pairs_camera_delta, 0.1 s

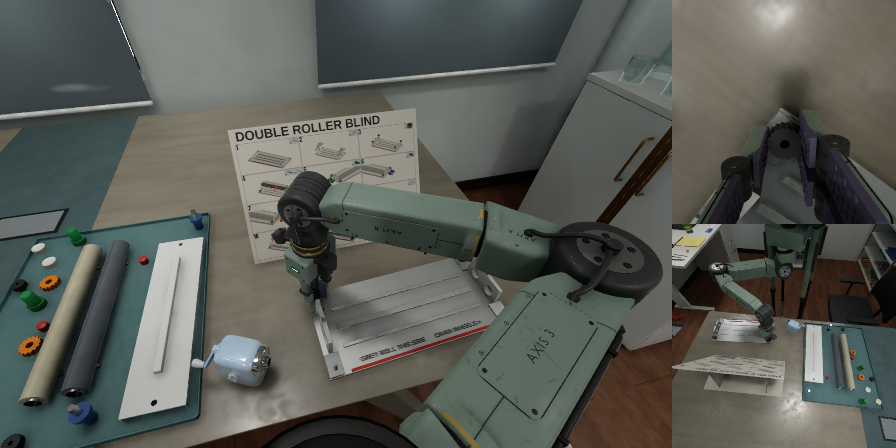R -45 139 657, 0 71 71, 58 -57 58, 22. Base. Head 2 45. Camera 1346, 0 -71 -70

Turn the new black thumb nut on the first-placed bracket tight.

position x=+0 y=+0 z=+0 rotation rx=+0.0 ry=+21.3 rz=+21.1 grip=-6 | base forward=+0 left=+0 turn_left=+0.0 | head pan=+0.1 tilt=+0.1
